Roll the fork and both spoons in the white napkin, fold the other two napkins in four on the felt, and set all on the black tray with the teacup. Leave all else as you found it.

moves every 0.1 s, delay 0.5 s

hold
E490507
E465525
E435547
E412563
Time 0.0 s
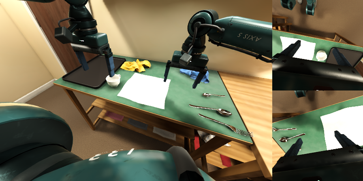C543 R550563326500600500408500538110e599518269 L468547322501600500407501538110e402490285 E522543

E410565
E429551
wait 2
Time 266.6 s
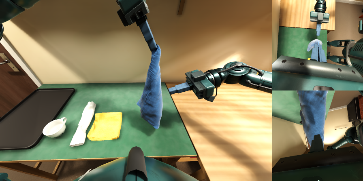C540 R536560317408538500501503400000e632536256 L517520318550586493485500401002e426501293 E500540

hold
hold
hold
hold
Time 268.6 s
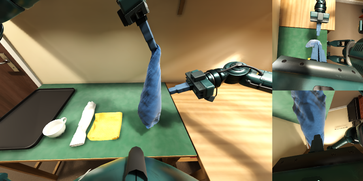C540 R536560317408538500501503400000e632536256 L517520318550586493485500401002e426501293 E500540

R514508500499500503500 L499499500508510501500
R515508500499500504511 L499499500509512501500
R515509500499501504500 L499500500510513500500
R515509500499501504512 L499500500510513500500
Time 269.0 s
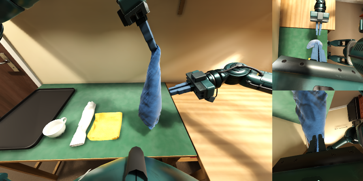C540 R538560317407537500501503400016e632537255 L517520319550587494482503402002e426500293 E500540

R514509500500500503500 L499499500509514500500
R513509500500500503500 L499499499508514500500
R510509500 L500500500508514500500
R509510500499500502500 L500500500508514500500
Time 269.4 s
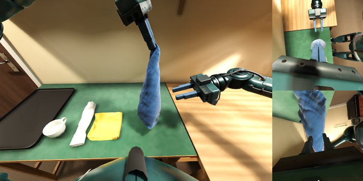C540 R544564317405532500500502400040e634539251 L516519319548588497467515407002e426501293 E500540

R509511500499500503500 L500500500508514501500
R509512500 L500500500508515501500
R509512500500500502500 L500500500508515501500e502500501
R508513500500500502500 L500500500508515501500
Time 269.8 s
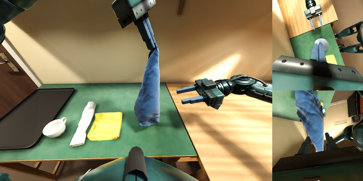C540 R550568317404527501500502400050e634541249 L516519318548588500449528419002e426502294 E500540

R508513501500500502500 L500500500508516501500
R507513500499500502500 L500500500508516501500
R507513500499500502500 L500500500507516500500
R507512500500500502500 L500500500507516500500
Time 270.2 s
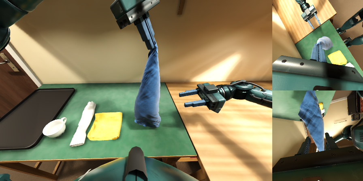C540 R554573317403524500500501400050e634542248 L516519318548588500432537437002e426503295 E500540

R506511501500500502500 L500500500508515501500
R505510501 L500500500508515501500
R504509500500500501500 L500500500508515500500
R503507500 L500500500508515500500
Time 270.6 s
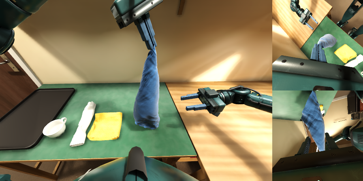C540 R557579317402521500500500400050e634544249 L516519318547588500419543460002e427505296 E500540

R503505500500500501500 L500500500508515500500e500501500
R502503500 L501500500507514500500
L500500500506513500500
L500500500506514500500
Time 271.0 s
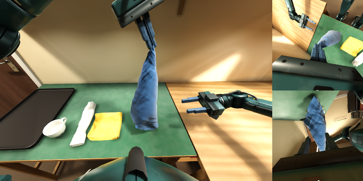C540 R560583317402518500500500400050e634545250 L516519319546589500412546485002e428506297 E500540

L500500500507514500500
L500500500507513500500
L500500500507513500500
L500500500506514500500
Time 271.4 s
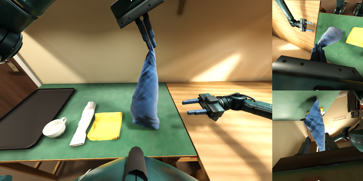C540 R561585317401517500500500400050e634546250 L516519319547589500412546510002e428507297 E500540

L500500500506513500500
L500500500506512500500
L500500500506511500500
L500500500506510500500
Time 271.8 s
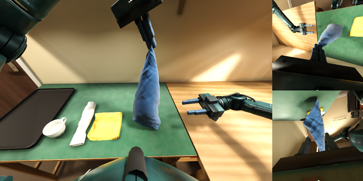C540 R561585317401517500500500400050e634546250 L516519319547588500417544533002e429509298 E500540

L500500500505508500500
L500500500503506500500
L500500499502504500500e499498499
L500500500502503500500
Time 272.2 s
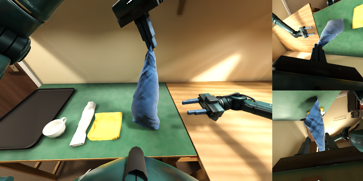C540 R561585317401517500500500400050e634546250 L516519319547588499426540554002e430510299 E500540

hold
L500500500
hold
hold
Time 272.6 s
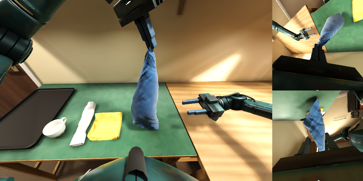C540 R561585317401517500500500400050e634546250 L516519319547588499432537563002e430510299 E500540

hold
hold
hold
hold
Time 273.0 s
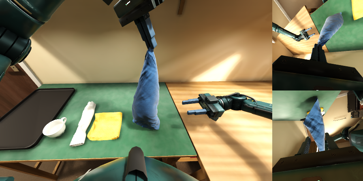C540 R561585317401517500500500400050e634546250 L516519318547588500433536565002e429510299 E500540

hold
hold
hold
hold
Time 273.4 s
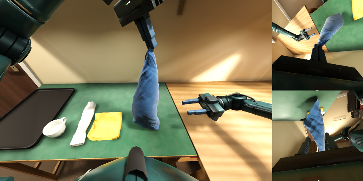C540 R561585317401517500500500400050e634546250 L516519318547588500433536565002e429510299 E500540

hold
L500500500501502500500
L500500500502503500500
L500500500503506500500
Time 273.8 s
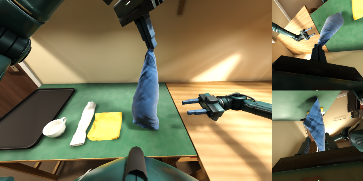C540 R561585317401517500500500400050e634546250 L516519318547588500433536565002e429510299 E500540

L500500500504508500500
L500500500505510500500
L500500500506512500500
L500500500507513500500
L500500500507513500500
L501500500506513501500
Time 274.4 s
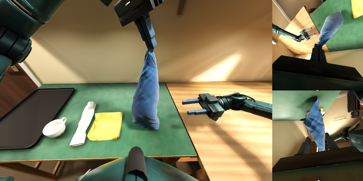C540 R561585317401517500500500400050e634546250 L516519319547588500437534570002e430511299 E500540

L501500500506513501500
L500500500507513500500
L499500500507514500500
L499500500507515501500
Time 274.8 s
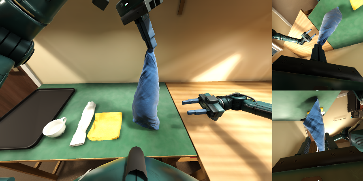C540 R561585317401517500500500400050e634546250 L516519319547588500451526583002e430512300 E500540

L501500500508516501500
L501500500509516500500e500499500
L500500500509516500500
L499500500508515500500
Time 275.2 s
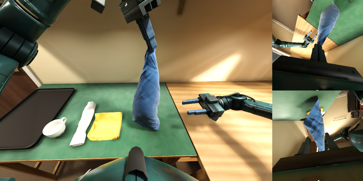C540 R561585317401517500500500400050e634546250 L516519319547588500469517594002e431513300 E500540

L500500500507514499500
L500500500506513499500
L500500499506513500500
L500500499506513501500
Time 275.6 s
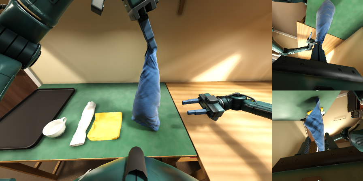C540 R561585317401517500500500400050e634546250 L516519319546589500493504600002e432513300 E500540

L500500500506512501500
L500500501506512500500
L500500500506512500500
L500500500506512500500
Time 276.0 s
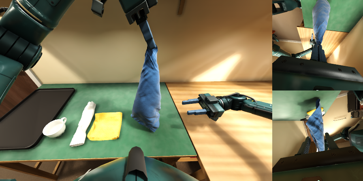C540 R561585317401517500500500400050e634546250 L516519319547588500514493599002e432515301 E500540

L501500500506512500500
L500500500506511500500
L500500500505509500500
L500500500504508500500
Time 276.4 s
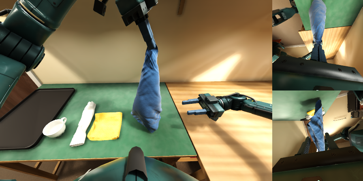C540 R561585317401517500500500400050e634546250 L516519319547588499532484593002e433516301 E500540

L500500500504507500500
L500500500503504500500
L500499500501502500500
hold
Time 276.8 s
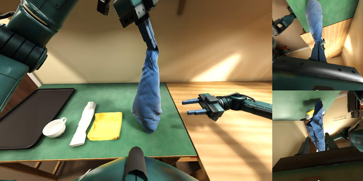C540 R561585317401517500500500400050e634546250 L516519319547588499547475585002e433517302 E500540

L500500500501501500500
hold
L500500500500500500500
hold
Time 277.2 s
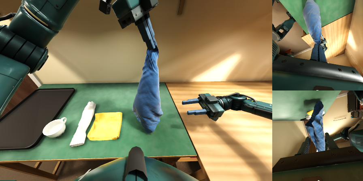C540 R561585317401517500500500400050e634546250 L516519319547588500554471579002e434517302 E500540

hold
R499501502500499500500
R497501505500497500500
R495501508500494500500
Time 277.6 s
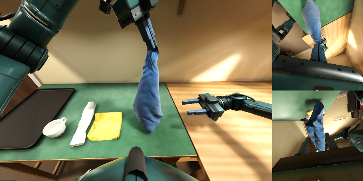C540 R561585317401517500500500400050e634546250 L516519319547588500555471578002e434517302 E500540

R493502511500492500500
R491503514500491500500
R491503516500490500500
R491503517500489500500e480503535
R491503516500489500500
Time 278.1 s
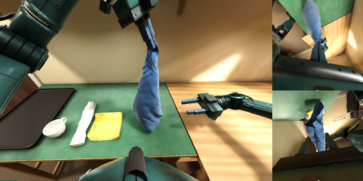C540 R560586318402517497503500400050e632547255 L516519319547588500555471578002e434517302 E500540

R491502515500490500500
R492502512499492500500
R494502509500494500500
R496502506500496500500
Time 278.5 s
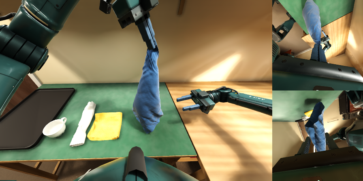C540 R556587325403517483518500402050e625549269 L516519319547588500555471578002e434517302 E500540

hold
hold
hold
R499500500 L500500500499499500500
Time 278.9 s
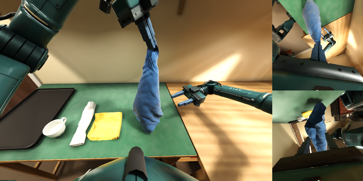C540 R553587331406517469531500405050e616551280 L516519319547588500555471578002e434517302 E500540

R498500500500501500500 L500500500498497500500
R497499500500503500500 L500500500498495500500
R496499500500504501495 L500500500497493500500e496496498
R494499500500505501500 L499500500495491500500
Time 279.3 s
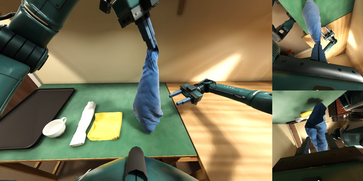C540 R552588332407517467534500406050e615551281 L516519319547588500555471578002e434517302 E500540

R493500500500505501500 L499500500494490501500
R492500500500506501500 L500500500493489500500
R492500500499506501500 L501500500493488500500
R491499500499506501500 L500500500493487499500
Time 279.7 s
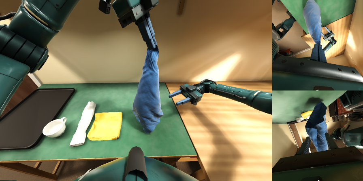C540 R551588332406517469531500405050e616551280 L516519318547588500550473582002e433516302 E500540

R491499500500507502495 L500500500493486498500
R491500500500507502500 L500500500493487498500
R491500500500507501500 L500500500493488498500
R492500500500506501500 L500500500494488498500
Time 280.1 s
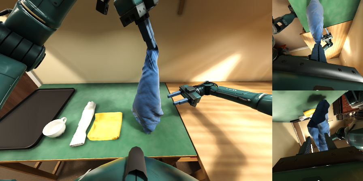C540 R548588332404515477523500403045e619551277 L516519319546589499536482591002e433515301 E500540

R493499500500505501500 L500500500495489497500
R494499500500505501500 L500500500496491497500
R494500500500504501496 L500500500496493498500
R496500500500503501500 L500500500497495499500
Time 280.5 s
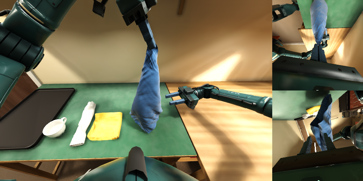C540 R544587332402513487513500401040e621552273 L516519319549587498517492598002e432516301 E500540

R498500500 L500500500498497499500
R499500500
hold
hold
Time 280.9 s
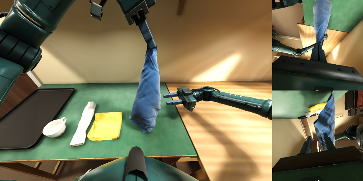C540 R541587332401511495505500400040e623552271 L516519319552585500502500600002e430517301 E500540

hold
hold
hold
hold
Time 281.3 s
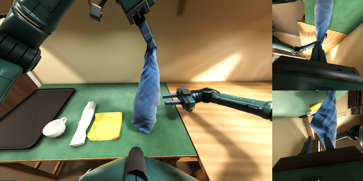C540 R540587332401510497503500400036e623552271 L516519319553585499498502600002e429517301 E500540

hold
hold
hold
hold
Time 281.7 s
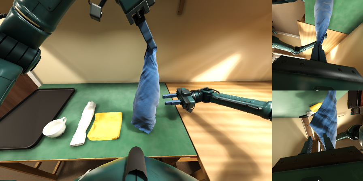C540 R540587332401510497503500400036e623552271 L516519319553585499498502600002e429517301 E500540

hold
hold
hold
hold
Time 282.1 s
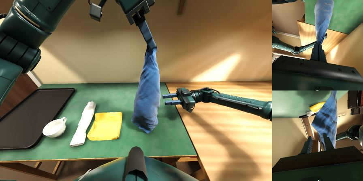C540 R540587332401510497503500400036e623552271 L516519319553585499498502600002e429517301 E500540

hold
hold
hold
hold
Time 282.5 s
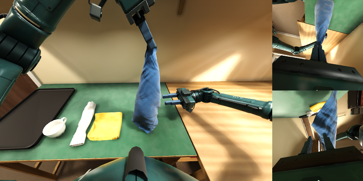C540 R540587332401510497503500400036e623552271 L516519319553585499498502600002e429517301 E500540

hold
hold
hold
R503500500 L500500500501501500500
